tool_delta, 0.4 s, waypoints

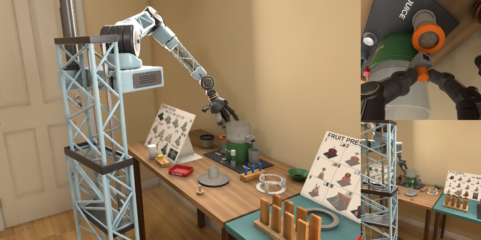R 247 531 1825, 40 91 -10, 46 -10 88, 12, tips 0 -16 173, 30 95 176, 0 19 178, -30 94 176. Camera 707, -1 25 97, 100 5 0

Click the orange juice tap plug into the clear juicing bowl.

R502499504501502502489t500527486i500501499m500452471r500500500
